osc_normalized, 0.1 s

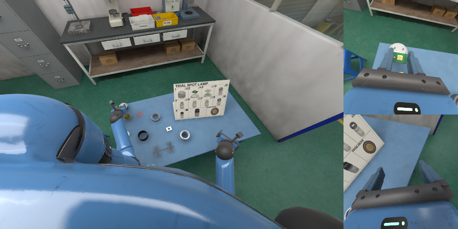R 452 -236 160, 70 -30 -64, -39 -92 0, 94. L 479 572 100, 70 48 -53, 56 -83 0, 39. Base. Camera 95 22 849, 50 16 -85, 31 -95 0

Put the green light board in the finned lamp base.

[0.000, 0.000, 0.000, 0.000, 0.000, 0.000, -1.00, -0.003, 0.002, -0.002, -0.005, -0.004, 0.004, 0.99, 0.000, 0.000, 0.000]
